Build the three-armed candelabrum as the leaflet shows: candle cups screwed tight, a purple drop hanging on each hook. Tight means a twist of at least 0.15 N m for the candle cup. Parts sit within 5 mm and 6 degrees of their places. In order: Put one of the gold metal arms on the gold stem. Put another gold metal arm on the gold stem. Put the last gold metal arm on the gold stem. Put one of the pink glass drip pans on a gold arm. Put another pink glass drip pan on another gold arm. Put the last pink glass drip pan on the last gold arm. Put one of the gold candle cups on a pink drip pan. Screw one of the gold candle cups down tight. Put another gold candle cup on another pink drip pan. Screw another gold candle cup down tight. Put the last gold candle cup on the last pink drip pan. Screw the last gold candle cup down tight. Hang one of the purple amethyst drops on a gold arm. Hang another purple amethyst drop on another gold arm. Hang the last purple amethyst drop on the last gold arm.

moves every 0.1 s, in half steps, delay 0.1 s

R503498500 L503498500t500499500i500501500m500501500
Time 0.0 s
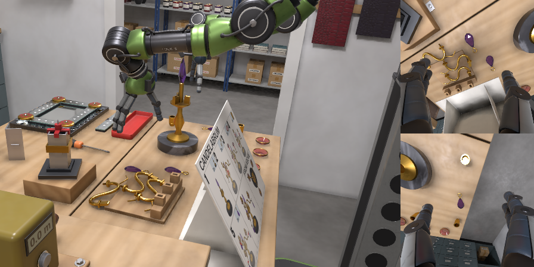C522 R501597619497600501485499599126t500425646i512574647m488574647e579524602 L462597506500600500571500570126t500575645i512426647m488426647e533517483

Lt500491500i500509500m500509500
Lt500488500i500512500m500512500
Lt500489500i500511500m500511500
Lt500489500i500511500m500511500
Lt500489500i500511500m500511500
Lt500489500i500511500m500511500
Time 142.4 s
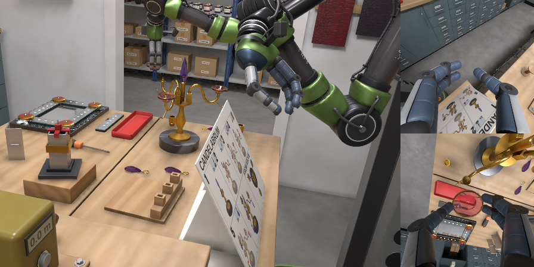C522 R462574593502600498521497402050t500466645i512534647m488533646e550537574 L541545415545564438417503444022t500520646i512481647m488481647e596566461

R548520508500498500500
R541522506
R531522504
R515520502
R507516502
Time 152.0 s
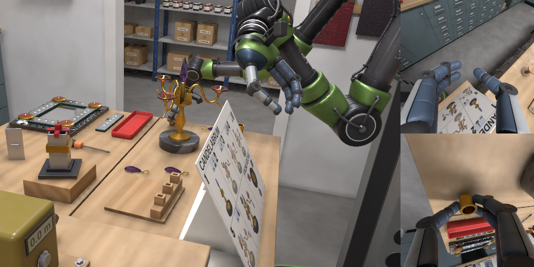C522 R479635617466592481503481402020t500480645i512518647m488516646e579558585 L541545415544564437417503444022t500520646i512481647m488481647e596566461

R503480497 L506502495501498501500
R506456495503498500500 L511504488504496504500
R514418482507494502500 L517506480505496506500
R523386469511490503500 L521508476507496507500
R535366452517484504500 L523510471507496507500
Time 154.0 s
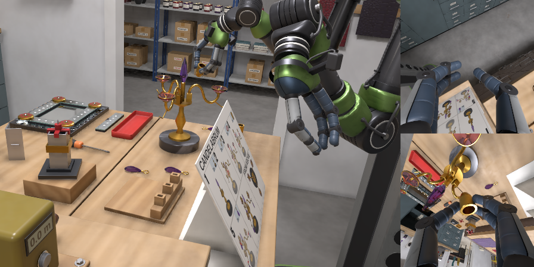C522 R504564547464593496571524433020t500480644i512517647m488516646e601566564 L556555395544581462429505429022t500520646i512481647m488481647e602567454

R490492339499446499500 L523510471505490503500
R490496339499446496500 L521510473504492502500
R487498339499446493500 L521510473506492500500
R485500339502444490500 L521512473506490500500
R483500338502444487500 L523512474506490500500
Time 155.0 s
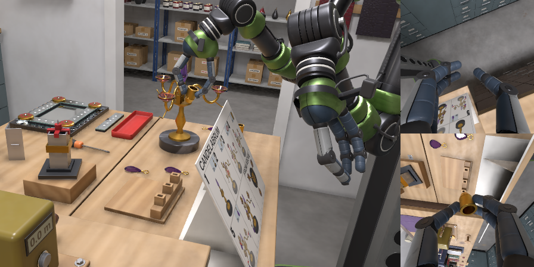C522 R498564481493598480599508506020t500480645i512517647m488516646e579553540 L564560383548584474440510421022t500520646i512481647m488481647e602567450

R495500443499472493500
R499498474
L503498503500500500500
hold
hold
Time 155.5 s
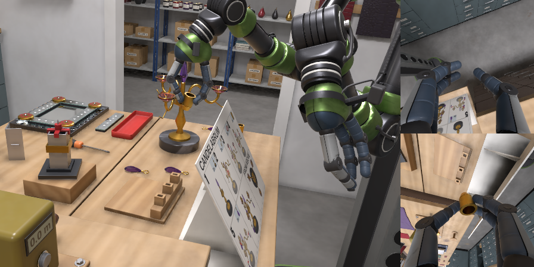C522 R497565473499598479598505518020t500480645i512517647m488516646e576550537 L565561382548585477442511420022t500520646i512481647m488481647e602566449

hold
hold
R501498501
hold
R501498504
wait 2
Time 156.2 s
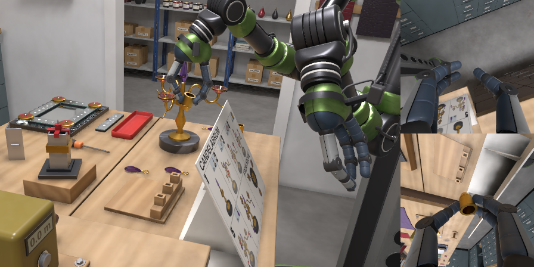C522 R497565473499598479598505518020t500480645i512517647m488516646e576550537 L565561382548585477441511420022t500520646i512481647m488481647e602566449

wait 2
R501490501e499490499 L503490503e499492499
R501476501e499476499 L503474503e499476499
R501456501e497458497 L503456503e497460497
R504440502e495446497 L504440502e493448495
R504434502e495442497 L504434502e492444494
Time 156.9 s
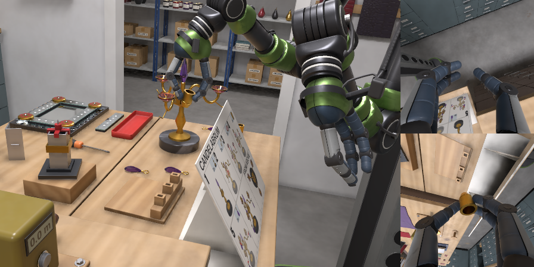C522 R496559473499598479598505518020t500480645i512517647m488516646e575544537 L565555382548585477441511420022t500520646i512481647m488481647e602561449

R504434502e495442497 L504434502e493444495
R503442503e496444498 L503442503e496446498
R503444503e497446500 L501446501e499446499
R503446503e497446500 L501446501e499446499
R503444503e497444500 L503446503e499446499
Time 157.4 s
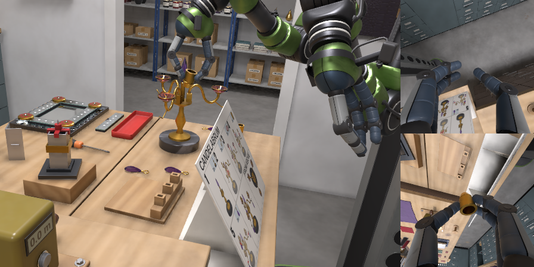C522 R497547473499598479598505518020t500480645i512517647m488516646e575533536 L565543382548585477441511420022t500520646i512481647m488481647e601550449

R503450503e500446500 L503450503e501446501
R503460503e501450501 L503460503e507450505
hold
hold
hold
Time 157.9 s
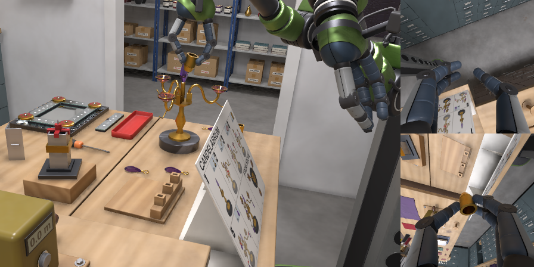C522 R497540473499598479598505518020t500480645i512517647m488516646e576525537 L565536382548585477442511420022t500520646i512481647m488481647e602541449

hold
hold
hold
hold
B500499497
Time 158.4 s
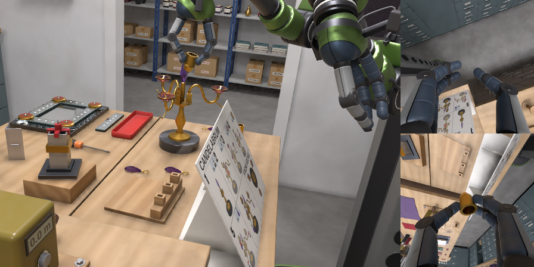C522 R497540473499598479598505518020t500480645i512517647m488516646e576525537 L565536382548585477441511420022t500520646i512481647m488481647e602541449

B499496487
B499491474
B498487461
B497483450
B496480440
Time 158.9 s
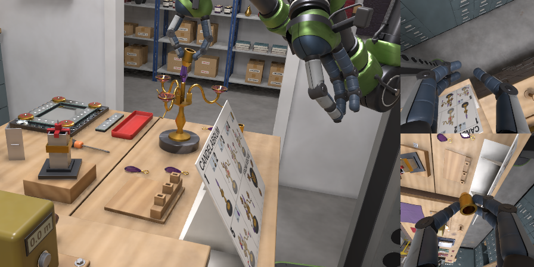C522 R493540497496598479600505506020t500480645i512517647m488516646e579525548 L550536398544585471432511428022t500520646i512481647m488481647e596542458

B496477431
B496475425
B495474420
B495473419
B494474419
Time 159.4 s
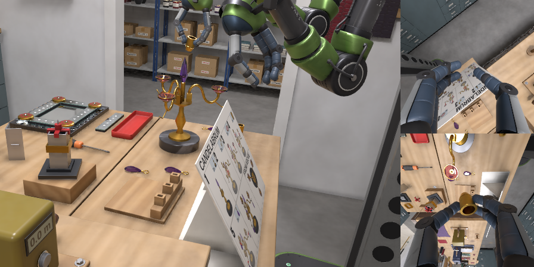C522 R497540551491598481597505478020t500480645i512517647m488516646e593525575 L524536440535585460415511449022t500520646i512481647m488481647e586541484

B495475423
B495476428
B496478435
B497482444
B498486455
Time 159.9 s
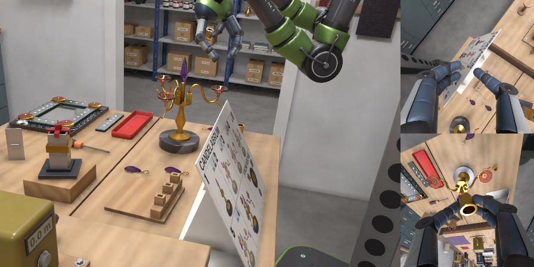C522 R511540591486598483590505457020t500480645i512517647m488516646e612525596 L513535477525585453406511469022t500520646i512481647m488481647e582541510

Rt500506498i500492497 B499490468
B499494481
hold
hold
hold
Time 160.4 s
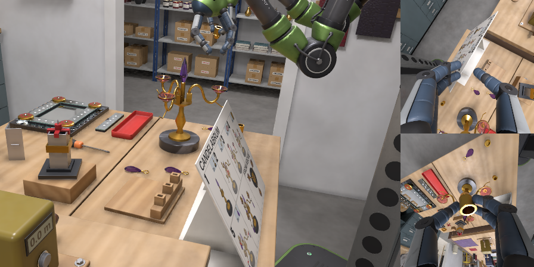C522 R516540602485598484587505452020t500479645i512517646m488516646e617525601 L511536488522585452404511475022t500520646i512481647m488481647e583541516

hold
hold
hold
R507514481
R505534455
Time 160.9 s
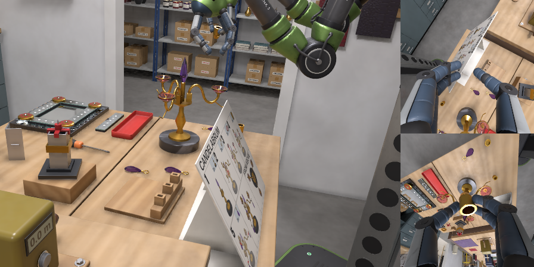C522 R516540601485598484587505452020t500479645i512517646m488516646e618525601 L511536488522585452404511475022t500520646i512481647m488481647e583541516

R504558424
R506574408499500499500
R508580396492500497500
R510582394485500492500
R509580393475498487500
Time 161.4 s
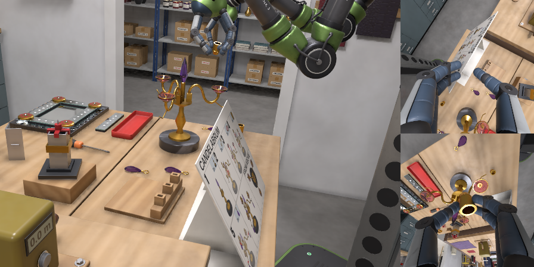C522 R517555582488597481588502452020t500479645i512517646m488516646e621527594 L511536487522585452404511475022t500520646i512481647m488481647e583541516

R507576400467498484500
R509570430471500486500
R513562467478500490500
R515540492
hold
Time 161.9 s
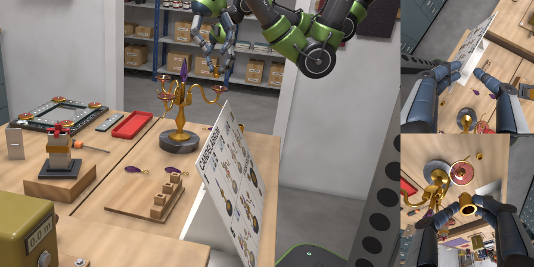C522 R519570569497593464587485454020t500479645i512517646m488516646e621527593 L511536487522585452404511475022t500520646i512481647m488481647e583541516

hold
hold
hold
hold
R505506509
R510512518499500501500
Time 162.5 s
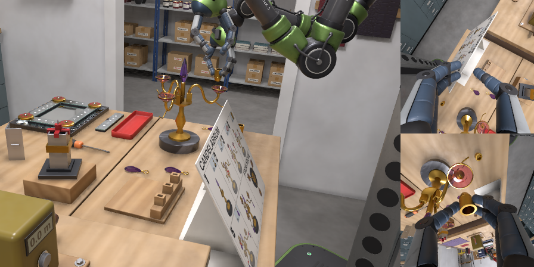C522 R519570569496593464587485454020t500479645i512517646m488516646e622527593 L511536487522585452404511475022t500520646i512481647m488481647e583541516

R517522528497500500500
R520524531
R517526525
R513524515
R507518507
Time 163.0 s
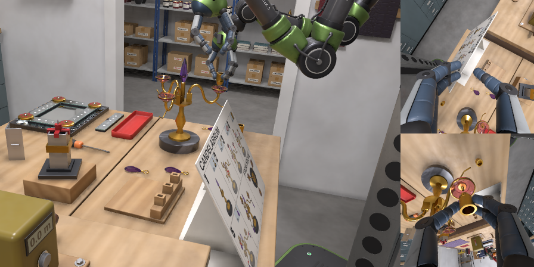C522 R522576574497593462587484454020t500479645i512517646m488516646e625530595 L511536487522585452404511475022t500520646i512481647m488481647e583541516

R505512503
R504506502
hold
hold
hold
hold
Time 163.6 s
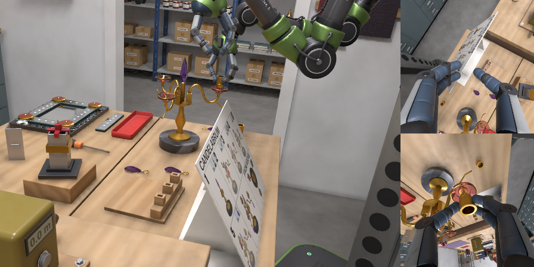C522 R522578574497593462587484454020t500479645i512517646m488516646e625530595 L511536487522585452404511475022t500520646i512481647m488481647e582541516

R503498500499500501500
R503500500
R503504500
R504506499
R506510500
R506510500501500501500
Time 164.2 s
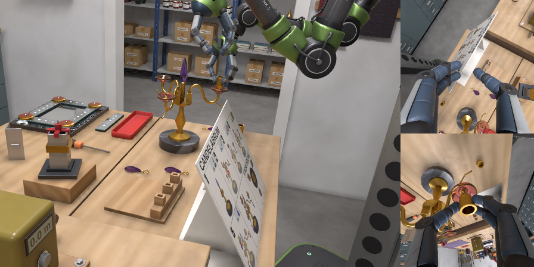C522 R522579574496592462587485454020t500479645i512517646m488516646e626530595 L511536487522585452404511475022t500520646i512481647m488481647e583541516

R504510502
R503506500t500508498i500494498m500496499
R503496500
hold
R504496502
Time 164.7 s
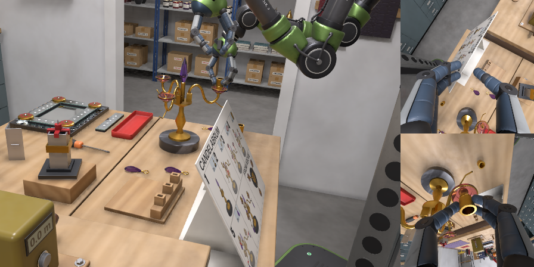C522 R522579574496593462587485454020t500479645i512516646m488516646e626530595 L511536487522585452404511475022t500520646i512481647m488481647e583541516

hold
hold
hold
R505498503496524498500
R505498503492550497500
R508498503490584498500
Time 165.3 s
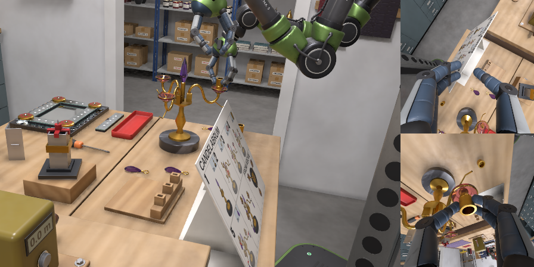C522 R522580574491592461579483441020t500479645i512517646m488516646e627531595 L511536487522585452404511475022t500520646i512481647m488481647e583541516

R510498502493606498500
R510498499496622498500
R511498498497628500500
R511498498497632500500
R510498496497632500500
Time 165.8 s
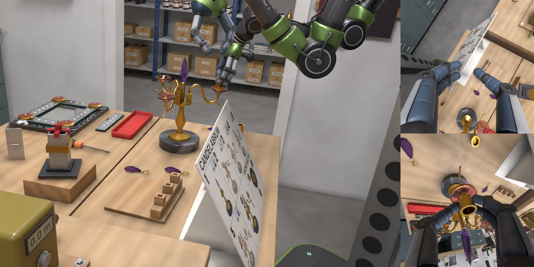C522 R522580574465590476515479403020t500480645i512517646m488517647e629532590 L511536487522585452404511475022t500520646i512481647m488481647e583541516

R510498496499632499500
R509496495497630497500
R506496495497630497500m500493498
R506496495497622497500
R507496496499588499500
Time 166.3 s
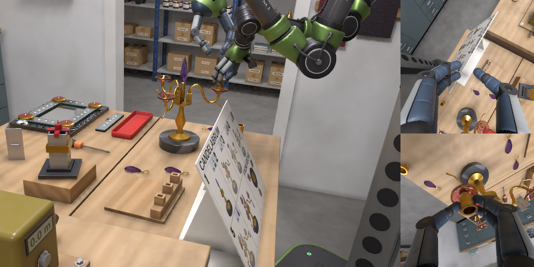C522 R522580574459591512430477432020t500481645i512518646m488517647e616521582 L511536487522585452404511475022t500520646i512481647m488481647e583541516

R507496499499548499500
hold
hold
hold
hold
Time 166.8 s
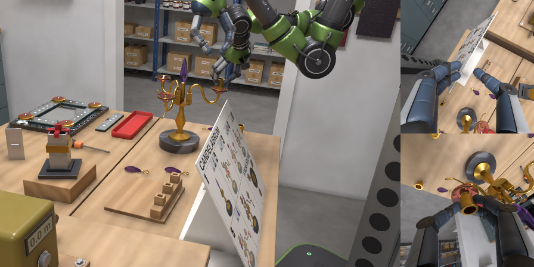C522 R523580574463591520417478448020t500481645i512519647m488518647e611517580 L511536487522585452404511475022t500520646i512481647m488481647e583541516

R506496500500500500500t500505498i500491497
hold
hold
hold
R504498502501492501500t500503499i500495498m500495498
R505498503501480501500t500501500i500499500m500499500
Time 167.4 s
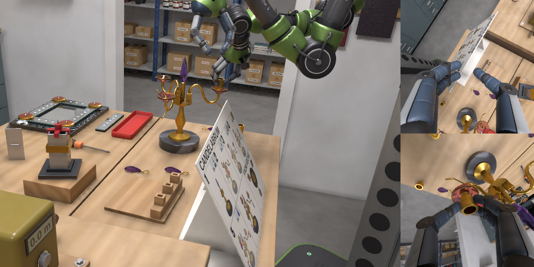C522 R522580574464591520417478448020t500481644i512519647m488518647e611517580 L511536487522585452404511475022t500520646i512481647m488481647e583541516

R505498503501442501500t500499500i500501500m500501500
R505496506501402501500t500497500i500502500m500503500
R504498507501370501500t500496500i500503500m500504500
R501496510504358502500i500503500
R500498508505354503500t500499500
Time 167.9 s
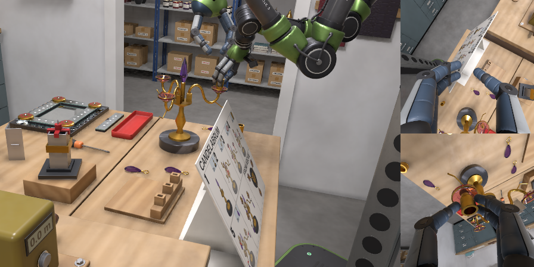C522 R523580574459591493467478408028t500477645i512522647m488522648e623527586 L511536487522585452404511475022t500520646i512481647m488481647e583541516

R498496510505356503500m500503499
R498498507505356503500t500499500m500502499
R497496505504356504500
R497498503504356504500t500499501m500500499
R496498501504358504500t500499501m500499500
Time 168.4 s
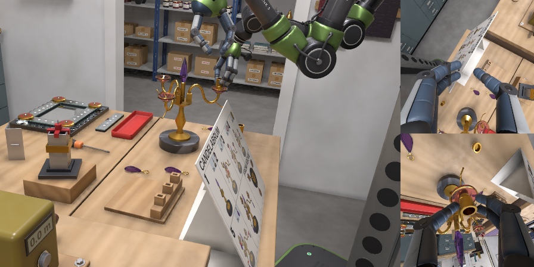C522 R522580574484591463563481425031t500476645i512523647m488524647e628532594 L511536487522585452404511475022t500520646i512481647m488481647e582541516

R494496500504358504500
R494494500501364504500
R496496501501402504500
R499496501
hold
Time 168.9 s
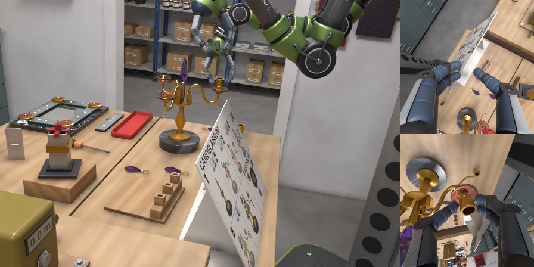C522 R521580574514592464598483495031t500475646i512523647m488523647e618525598 L511536487522585452404511475022t500520646i512481647m488481647e583541516

hold
hold
hold
hold
R501500499t500505500i500495500m500496500
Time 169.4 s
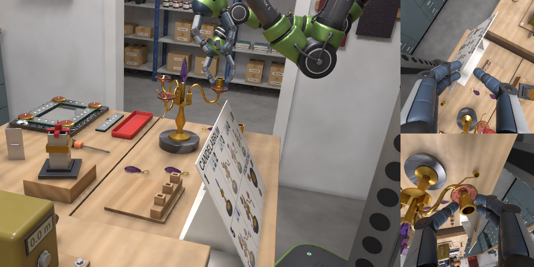C522 R521579574514592464599484497031t500475646i512523647m488523647e618525598 L511536487522585452404511475022t500520646i512481647m488481647e583541516

R503498497500502500500t500506500i500494500m500495500
R504498499500508500500m500495500
R507498499500520500500t500501500i500499500m500499500
R508498500499556499500t500504498i500498499m500498499
R510500502496594498500t500508497i500495498m500496498
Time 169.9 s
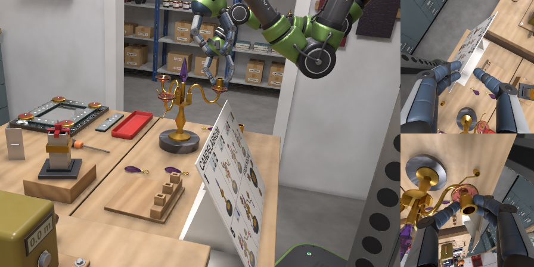C522 R521579574510592462597483485023t500478646i512519647m488519647e620527597 L511536487522585452404511475022t500520646i512481647m488481647e583541516

R510500502496622498500t500511496i500493498m500494498
R513498502497634500500i500494498
R513498499497636500500i500494498m500495499
R513498499497638500500
R513498499497638500500
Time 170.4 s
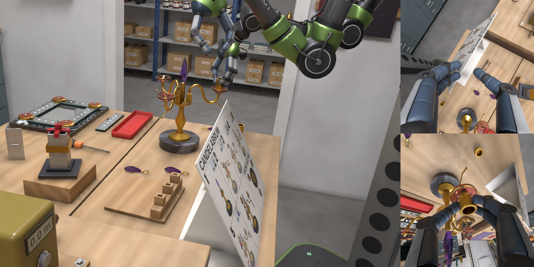C522 R522580574476591465548480414021t500479645i512517646m488517646e630532593 L511536487522585452404511475022t500520646i512481647m488481647e583541516

R511498498499638499500t500511496
R511498498499638499500m500495498
R510498496499638499500
R509498495497638497500
R509496495497630497500
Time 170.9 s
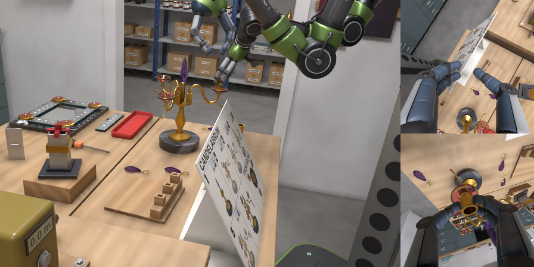C522 R522580574457590499454477414020t500481645i512518646m488518646e622526584 L511536487522585452404511475022t500520646i512481647m488481647e583541516

R509496498500592497500t500508498i500492498m500493498
R507496499500550497500
hold
hold
hold
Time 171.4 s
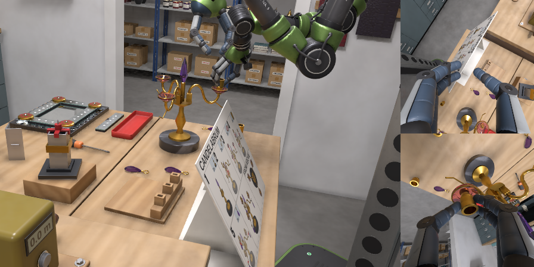C522 R523580574461591516423478440020t500481645i512519647m488519646e614519581 L511536487522585452404511475022t500520646i512481647m488481647e583541516

hold
R504498499500500500500i500490496
hold
hold
hold
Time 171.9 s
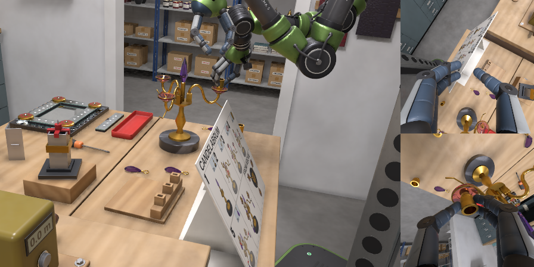C522 R523580574461591517423478440020t500482645i512519646m488519646e613519580 L511536487522585452404511475022t500520646i512481647m488481647e583541516

R505496503500492500500t500507498i500492498
R505496503500480500500t500503499i500496499m500497499
R505496506501442501500t500499500i500501500m500501500
R505498506501404501500t500498500i500501500m500502500
R505498509503376500500t500497500i500503500m500503500
R502496509504364502500t500497500i500503500m500504500
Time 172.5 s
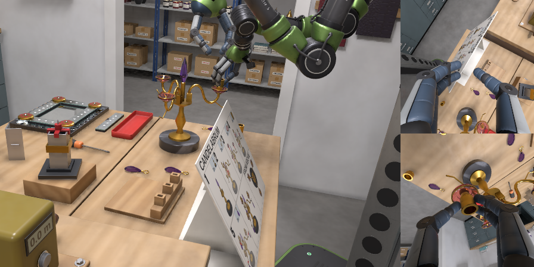C522 R523580574458591498456478413025t500479645i512521647m488521647e622526584 L511536487522585452404511475022t500520646i512481647m488481647e583541516

R500496508505362503500
R498498507505362503500
R497498505505362503500t500498500
R496498504504362504500
R496498504503362503500
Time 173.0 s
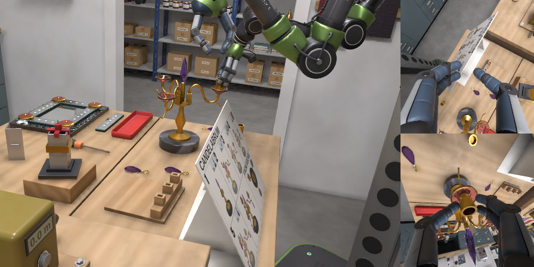C522 R522580574474591468541480411030t500476646i512523647m488524647e629532592 L511536487522585452404511475022t500520646i512481647m488481647e582541516

R497496503503364503500
R496496501503364503500
R494496500501370504500
R496496501501406504500
R499496501
